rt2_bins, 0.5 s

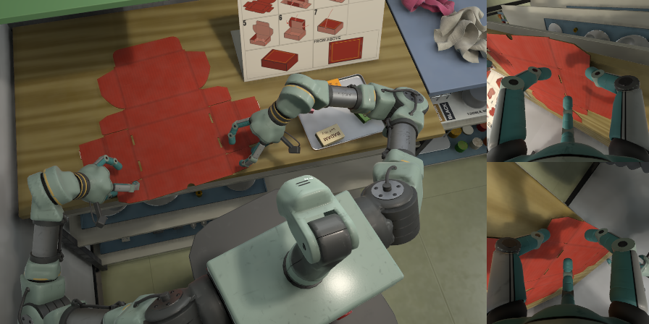R 390 -102 42, 4 55 -83, 7 83 55, 61, tips 0 -40 147, 33 19 147, -33 19 147. L 454 215 43, 16 -53 -83, -23 80 -56, 60, tips 0 39 147, 32 -19 147, -33 -19 147. Base. Camera -37 176 1116, 34 -22 -91, -47 -88 4

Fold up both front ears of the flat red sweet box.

0 130 133 145 129 128 130 174 128 129 128 128 128 128 128 128 128 127 119 153 128 128 128 166 128 127 128 128 128 128 128 128 128 128 128 128
